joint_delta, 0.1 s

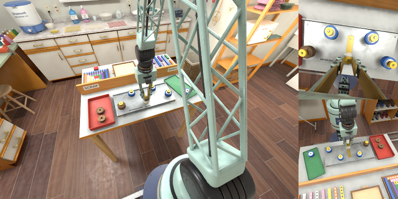R joints -2 31 130 0 19 2, 600 15 73, 0 0 -100, 0 -100 0, 29. Torso joints 143. Camera 53 184 706, 61 -22 -76, -33 -94 0

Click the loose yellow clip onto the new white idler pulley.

R500499499500502500512
